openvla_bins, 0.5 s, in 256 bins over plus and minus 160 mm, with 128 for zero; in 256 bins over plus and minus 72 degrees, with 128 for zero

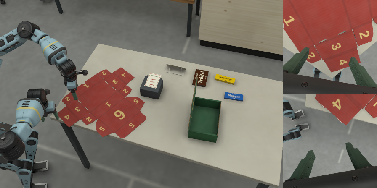R -507 135 1598, 8 62 78, 99 -12 0, 70. L -390 -15 1712, 4 62 79, 12 78 -62, 90. Base. Camera 1445, -7 -62 -78

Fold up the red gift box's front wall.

128 128 128 128 128 128 161 128 128 128 128 128 128 208 125 148 123
